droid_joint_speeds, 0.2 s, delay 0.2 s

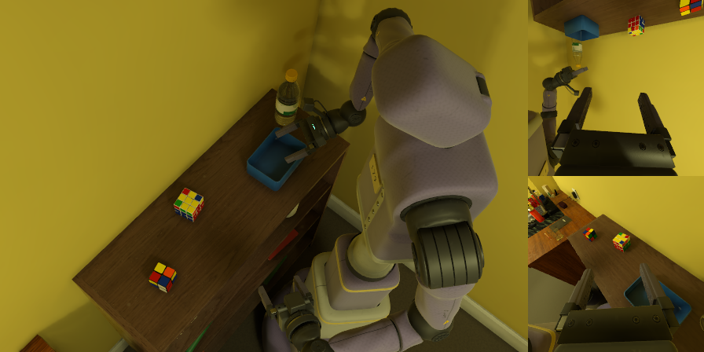R joints -34 68 -44 103 -99 -47 -26, 192 -258 1083, 89 22 -40, 19 -98 -9, 68. L joints -16 9 14 104 77 -85 87, 244 101 1122, 27 -87 -42, 96 25 10, 68. Torso joints 671. Camera 367 410 2242, -9 -45 -89, -99 9 5

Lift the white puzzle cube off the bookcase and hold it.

[0.74, -0.39, 0.29, -0.38, -0.18, 1.44, -0.33, 0.00, 0.00, 0.00, 0.00, 0.00, 0.00, 0.00, -0.01, 0.00, 0.001]
